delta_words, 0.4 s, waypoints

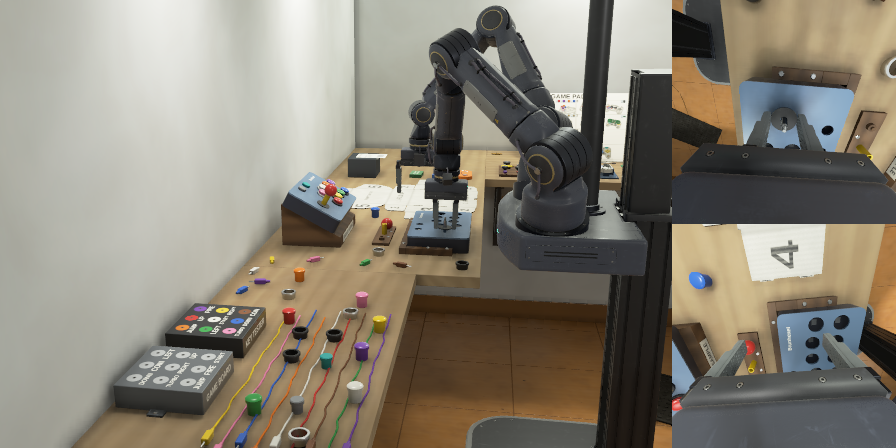R 238 523 2166, -1 100 0, 98 0 -20, 110. L 285 571 1963, 0 100 1, -98 0 20, 37. Base. Camera 640, 0 28 96, 100 2 0

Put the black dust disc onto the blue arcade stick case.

L down 11 tipaway 0 open 10 B500500500
